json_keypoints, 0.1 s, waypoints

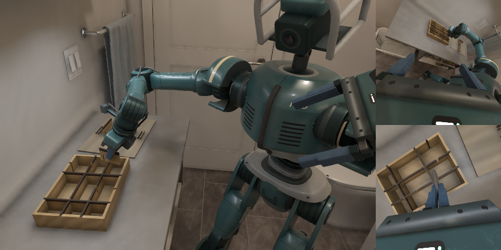R 417 -366 987, 19 -43 -88, -90 -44 2, 4. L 314 156 1277, 27 -76 -59, -72 -57 41, 110. Base. Camera 725 300 1502, -60 -62 -50, -73 68 3
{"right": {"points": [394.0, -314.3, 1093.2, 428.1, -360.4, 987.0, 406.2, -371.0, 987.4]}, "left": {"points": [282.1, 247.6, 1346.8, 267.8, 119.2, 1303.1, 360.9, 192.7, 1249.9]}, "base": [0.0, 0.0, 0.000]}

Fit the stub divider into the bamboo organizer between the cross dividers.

{"right": {"points": [409.7, -298.0, 1088.2, 449.5, -339.5, 982.4, 432.7, -351.0, 982.5]}, "left": {"points": [282.0, 247.7, 1346.8, 267.7, 119.2, 1303.0, 360.9, 192.7, 1249.9]}, "base": [0.1, -0.1, 0.000]}
